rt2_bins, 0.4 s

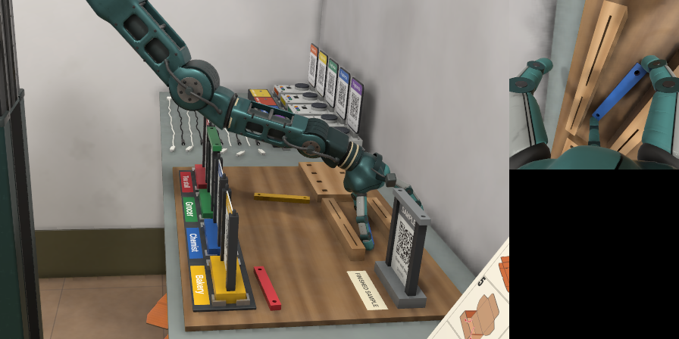R 698 -169 44, 43 -9 -90, -88 19 -44, 146, tips 0 -76 153, 73 42 151, -73 42 151. Base. Camera 202 -1348 633, 16 92 -36, 99 -16 5

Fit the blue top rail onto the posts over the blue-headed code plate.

0 127 128 133 128 128 128 48 128 134 129 116 121 131 140 121 131 128 128 128
